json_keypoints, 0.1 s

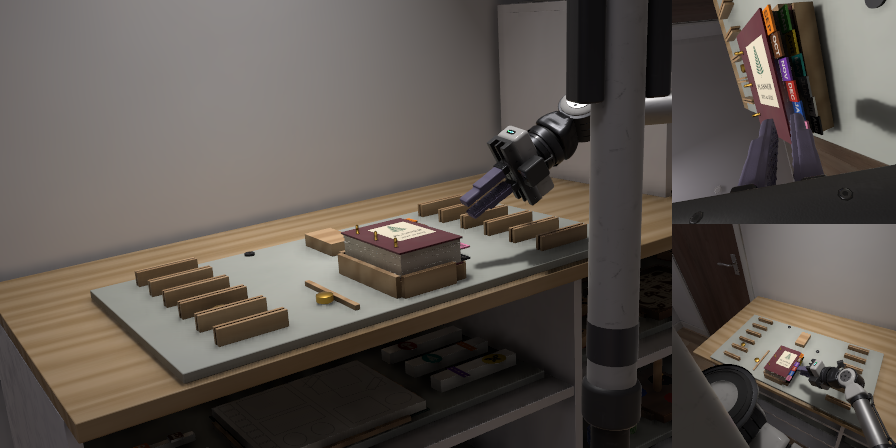R 558 144 109, -14 86 -49, 17 -47 -87, 13. Base. Camera -604 544 418, 95 -16 -26, -18 -98 -8
{"arm": {"points": [574.3, 41.2, 168.4, 554.8, 152.1, 123.8, 560.6, 136.6, 95.0]}, "base": [0.0, 0.0, 0.000]}

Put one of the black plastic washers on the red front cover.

{"arm": {"points": [591.1, 53.4, 184.4, 567.6, 159.9, 128.0, 579.8, 128.6, 88.0]}, "base": [-0.1, 0.1, 0.000]}
